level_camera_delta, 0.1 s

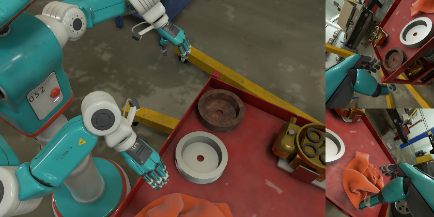R -26 512 217, 0 100 0, 85 0 -53, 63, tips 10 -8 81, 14 69 82, 3 70 83, -8 70 80, -19 69 68. L 32 514 528, 5 100 0, -90 5 43, 40, tips 10 -6 82, 14 -57 83, 3 -55 83, -8 -55 80, -18 -57 72. Camera 714, 0 82 57, 100 -1 0

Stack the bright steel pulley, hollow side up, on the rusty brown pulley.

R496501494500500500500 L502512473498492496493t500490499i500504500m500503499r500501500l500501500
